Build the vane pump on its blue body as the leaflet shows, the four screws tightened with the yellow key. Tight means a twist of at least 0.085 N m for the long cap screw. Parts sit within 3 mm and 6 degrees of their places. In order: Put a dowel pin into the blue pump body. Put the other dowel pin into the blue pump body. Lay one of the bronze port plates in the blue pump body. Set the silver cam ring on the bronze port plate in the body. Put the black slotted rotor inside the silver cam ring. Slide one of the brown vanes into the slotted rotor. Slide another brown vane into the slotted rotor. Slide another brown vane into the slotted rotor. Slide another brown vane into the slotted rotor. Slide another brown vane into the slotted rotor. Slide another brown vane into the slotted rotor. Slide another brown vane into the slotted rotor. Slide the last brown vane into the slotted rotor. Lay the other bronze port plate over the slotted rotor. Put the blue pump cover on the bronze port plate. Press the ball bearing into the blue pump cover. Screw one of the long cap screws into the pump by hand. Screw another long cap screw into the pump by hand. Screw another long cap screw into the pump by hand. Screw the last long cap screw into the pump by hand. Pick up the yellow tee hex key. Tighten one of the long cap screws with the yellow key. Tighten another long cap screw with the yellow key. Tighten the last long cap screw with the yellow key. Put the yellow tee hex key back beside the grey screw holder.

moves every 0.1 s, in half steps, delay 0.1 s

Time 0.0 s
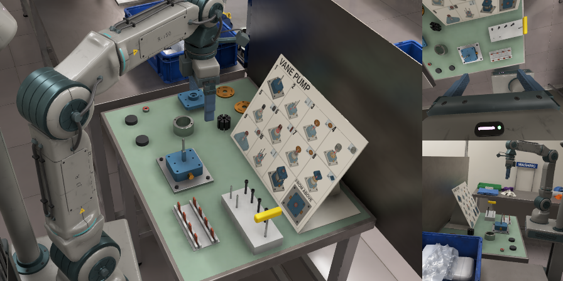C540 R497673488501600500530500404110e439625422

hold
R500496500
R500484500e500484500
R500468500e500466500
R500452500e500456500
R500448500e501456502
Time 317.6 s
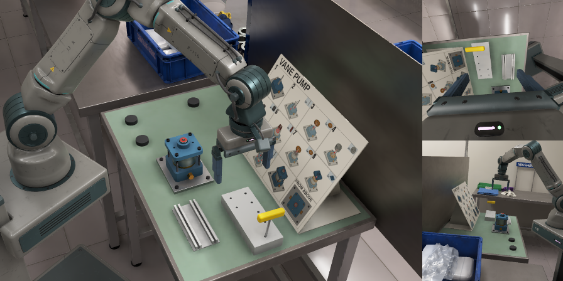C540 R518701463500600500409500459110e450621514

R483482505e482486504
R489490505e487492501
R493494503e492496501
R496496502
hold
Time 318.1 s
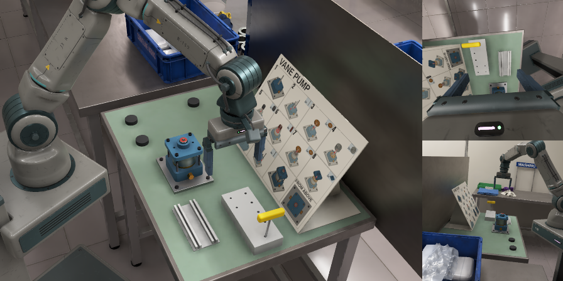C540 R515698464500600500409500459110e447618515

hold
hold
hold
hold
hold
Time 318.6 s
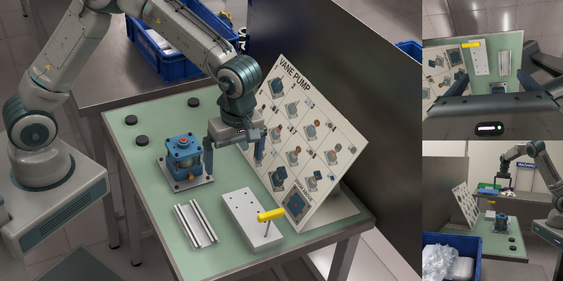C540 R515698464500600500409500459110e447618515

hold
hold
hold
hold
hold
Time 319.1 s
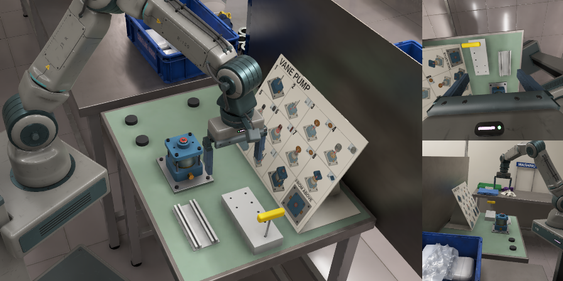C540 R515698464500600500409500459110e447618515

done
